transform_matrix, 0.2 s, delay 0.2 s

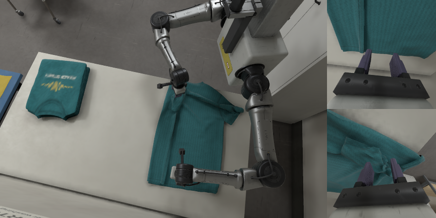R 356 102 65, 0 0 -100, 19 -98 0, 44. L 417 560 108, 0 0 -100, -94 34 0, 48. Base. Camera 534 575 1138, -8 -33 -94, -99 14 3
right matrix: 0.982 0.189 0.001 0.356 0.189 -0.982 0.000 0.102 0.001 0.000 -1.000 0.065; gripper: 0.044
left matrix: -0.341 -0.940 -0.001 0.417 -0.940 0.341 -0.001 0.560 0.002 0.001 -1.000 0.108; gripper: 0.048
base: 0.000 0.000 0.000

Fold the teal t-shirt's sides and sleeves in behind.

right matrix: 0.949 0.315 0.000 0.354 0.315 -0.949 0.000 0.102 0.000 0.000 -1.000 0.039
left matrix: -0.341 -0.940 -0.001 0.417 -0.940 0.341 -0.001 0.560 0.002 0.000 -1.000 0.108
